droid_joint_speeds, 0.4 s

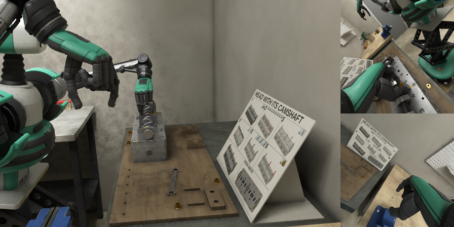R joints 112 87 -46 120 -81 108 -146, 349 -347 1215, 0 0 -100, 100 1 0, 30, tips 15 16 125, 15 78 126, 6 44 74, -10 40 66, -22 39 59. L joints 108 85 -88 95 131 -95 -80, 404 370 1012, -1 -5 -100, 11 99 -5, 2, tips 16 -34 124, 16 -58 124, 7 -45 63, -10 -43 56, -22 -42 51. Torso joints 217. Base. Camera 461 -945 1341, 5 97 -26, 100 -6 -5

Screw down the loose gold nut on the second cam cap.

[0.01, -0.02, 0.01, -0.02, -0.01, 0.02, 0.00, 0.68, 0.000, 0.000, 0.000, 0.000, 0.000, 0.000, 0.000, 0.000, 0.000, 0.000, 0.000, 0.000, 0.000, 0.000, 0.000, 0.07, 0.74, 0.08, 0.96, -0.90, 1.07, 2.21, 0.94, 0.000, 0.014, 0.003, -0.002, -0.010, 0.002, 0.000, 0.000, 0.000, 0.000, 0.000, 0.000, 0.000, 0.000, 0.000, -0.005, 0.000, 0.000, 0.000]
